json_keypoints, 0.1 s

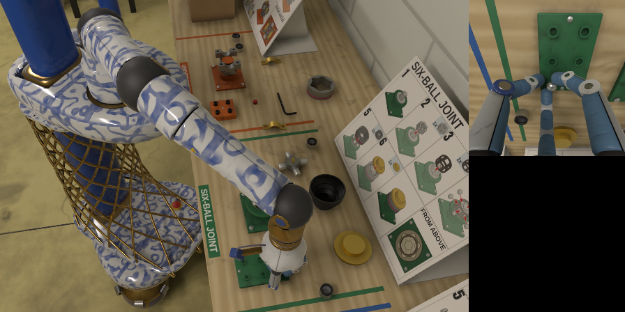R 642 -215 27, 0 0 -100, -17 99 0, 15, tips 0 -13 146, 14 8 148, -16 9 147. Base. Camera 751 -594 867, -32 56 -77, 87 49 0
{"arm": {"points": [641.9, -214.7, 146.8, 644.9, -231.9, 26.7, 638.9, -197.3, 26.8], "thumb": [0.0, -12.8, 146.3], "index": [13.9, 8.1, 147.5], "middle": [-15.6, 8.7, 147.5]}, "base": [0.0, 0.0, 0.000]}

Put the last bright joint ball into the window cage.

{"arm": {"points": [641.2, -214.1, 160.7, 644.1, -229.1, 40.6, 638.5, -197.4, 40.8], "thumb": [0.0, -12.0, 146.3], "index": [12.3, 7.4, 147.0], "middle": [-13.7, 8.1, 147.0]}, "base": [0.2, 0.0, 0.000]}
